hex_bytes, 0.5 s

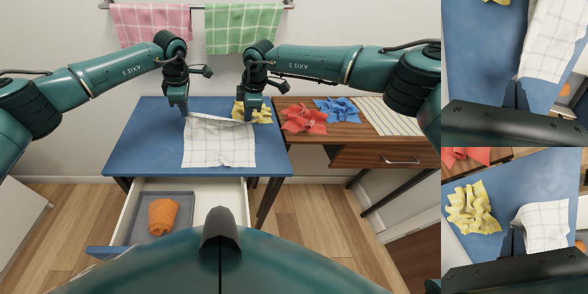R 91 387 489, -1 99 15, 0 15 -99, 2. L -117 369 488, 0 99 14, 1 14 -99, 2. Base. Head 0 48. Camera 665, 0 74 67, 100 0 0

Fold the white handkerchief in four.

8169F680E674804802F5D7EFA3080F6757FF801F4D800800800800800
